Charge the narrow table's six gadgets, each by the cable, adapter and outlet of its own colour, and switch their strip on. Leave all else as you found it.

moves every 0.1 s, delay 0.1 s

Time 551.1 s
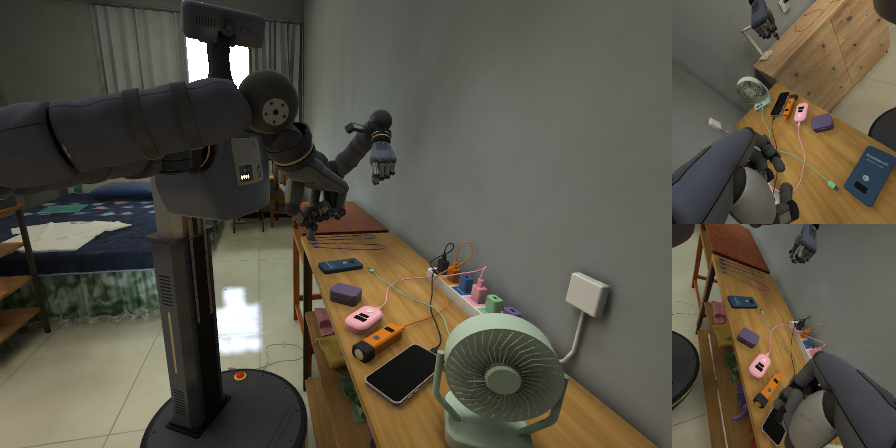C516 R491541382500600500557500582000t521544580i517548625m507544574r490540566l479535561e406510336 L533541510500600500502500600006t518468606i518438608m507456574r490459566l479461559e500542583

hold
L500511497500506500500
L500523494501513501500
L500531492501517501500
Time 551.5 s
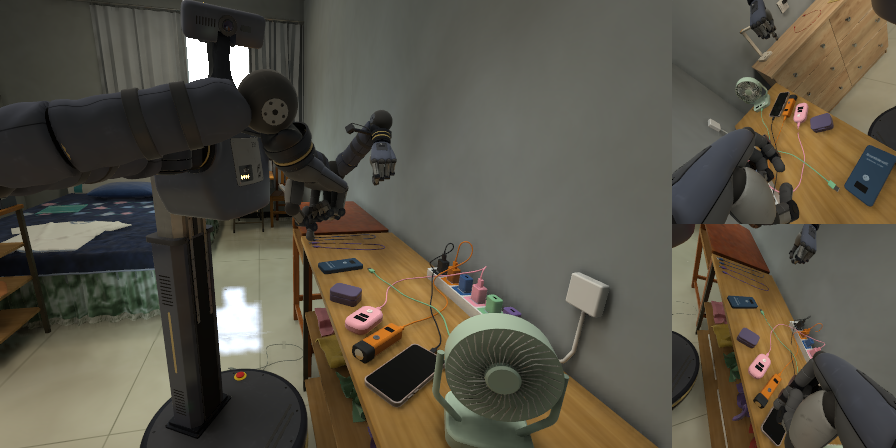C516 R491541382500600500557500582000t521544580i517548625m507544574r490540566l479535561e406510336 L533543510500600500506500600006t518468606i518438608m507456574r490459566l479461559e500543583

L501534491501518501500e503510491
L501535490501519501500e504505493
L500535491501519502500e505507489
L500535491501519502500e506512485
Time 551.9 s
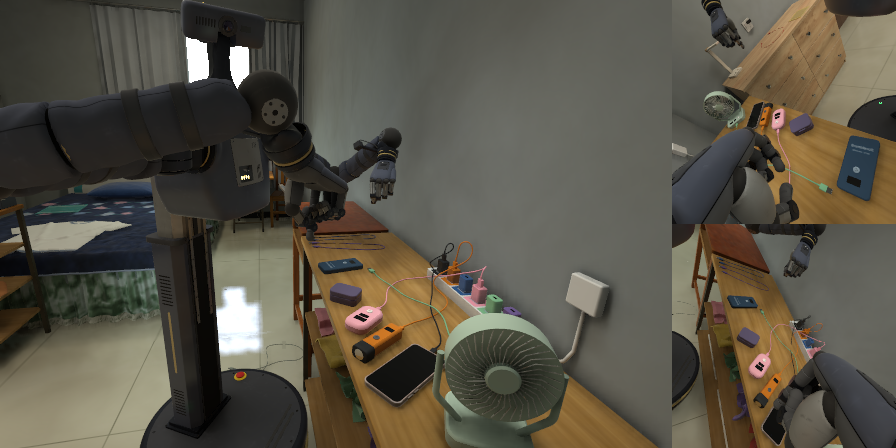C516 R491541382500600500557500582000t521544580i517548625m507544574r490540566l479535561e406510336 L533559505498600502535499594006t518468606i518438608m507456574r490459566l479461559e502548578

L500535490501520501500e507509486
L501535491501520501500e508504488
L501535491501519502500e508505486
L500535491500519502500e509504485
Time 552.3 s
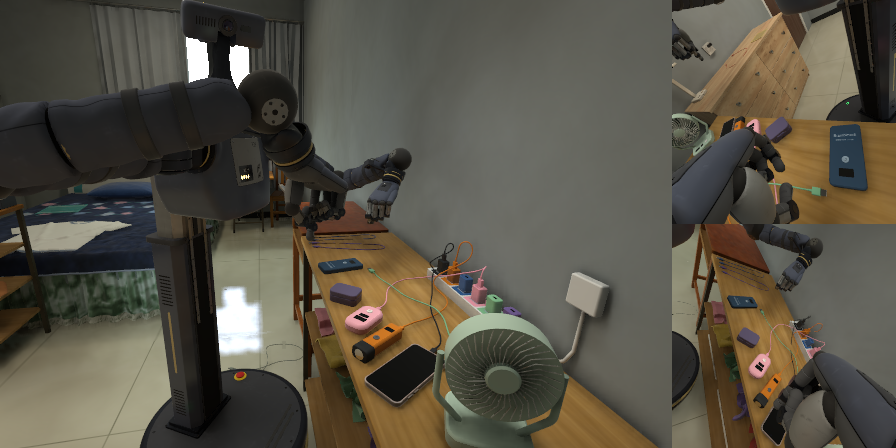C516 R491541382500600500557500582000t521544580i517548625m507544574r490540566l479535561e406510336 L533572502496600505558498582006t518468606i518438608m507456574r490459566l479461559e504550573

L500535491500519502500e510503485
L501535491500519502500e512500484
L501535491501519502500e512502481
L501534491500519502500e511504478
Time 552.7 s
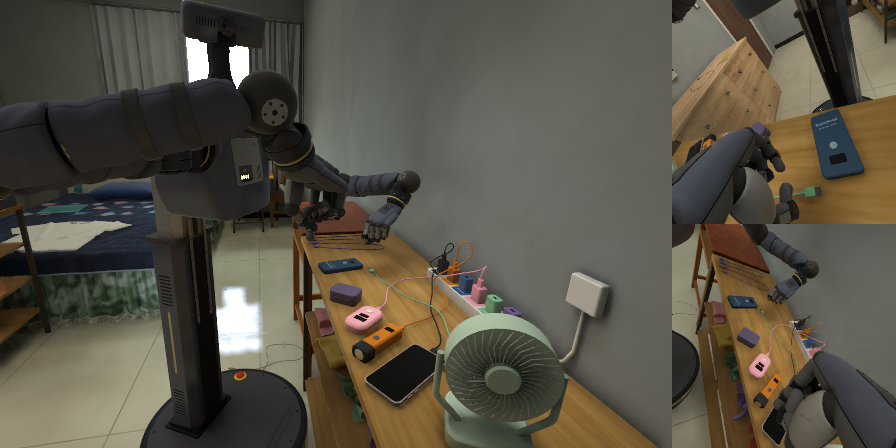C516 R491541382500600500557500582000t521544580i517548625m507544574r490540566l479535561e406510336 L534590498494600507581501559006t518468606i518438608m507456574r490459566l479461559e510552564

L500533491500518502500e510503479
L500529494500513501500e507502485
L500524497500507500500
L500514499
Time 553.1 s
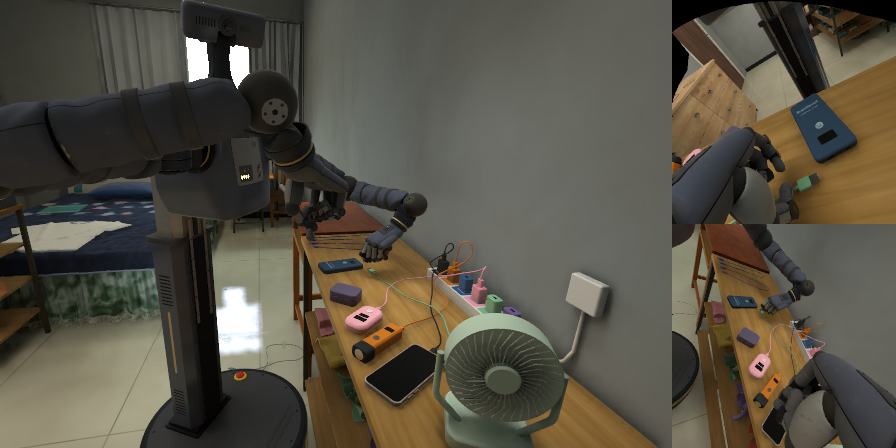C516 R491541382500600500557500582000t521544580i517548625m507544574r490540566l479535561e406510336 L534603495493599509592503539006t518468606i518438608m507456574r490459566l479461559e513554557

L500505500
L500500500500500500500
hold
hold
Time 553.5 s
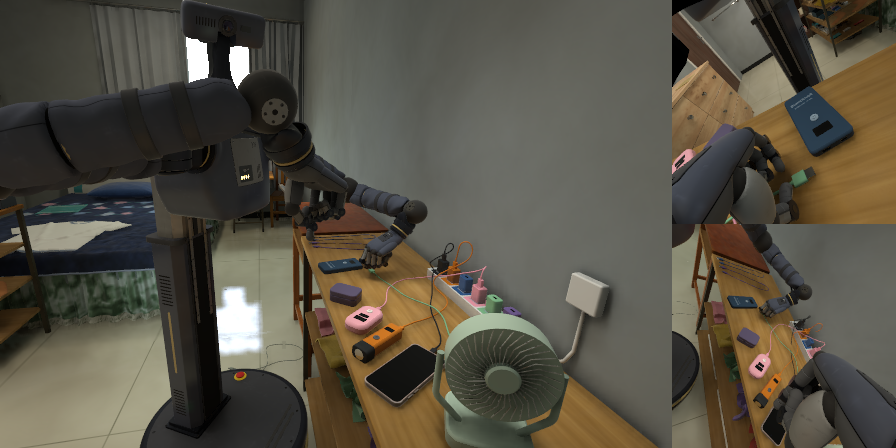C516 R491541382500600500557500582000t521544580i517548625m507544574r490540566l479535561e406510336 L534606495493599509592503538006t518468606i518438608m507456574r490459566l479461559e513554557

Le505490503
Le509481506
Le511477506
Le511477505
